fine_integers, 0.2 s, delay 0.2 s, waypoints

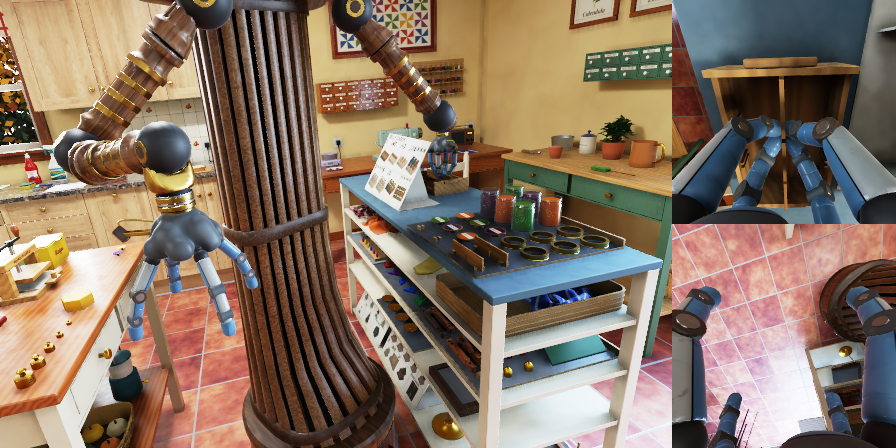R 376 -506 155, 0 0 -100, 0 100 0, 195, tips 0 -110 179, 109 0 179, 0 109 179, -109 0 179. L 5 852 74, 0 0 -100, 25 -97 0, 6, tips 0 12 178, 14 -1 178, 1 -14 179, -13 0 178. Base. Camera 1030 -733 505, -71 62 -33, 68 73 -9
37604,-50648,15467,3,-31393,-9,19540,0,-10960,17892,10939,3,17899,-4,10941,17898,-10939,1,17899,469,85248,7392,31133,3999,-50,636,0,1215,17849,1391,-114,17800,58,-1380,17854,-1297,15,17796,0,0,0

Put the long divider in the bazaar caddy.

37539,-50690,15475,4,-31406,-17,19540,0,-10955,17894,10935,3,17900,-4,10935,17900,-10935,1,17900,459,85260,7163,31130,4129,3,0,100,333,17357,394,584,17210,-628,-266,17239,-490,-548,17369,-4,-20,-5
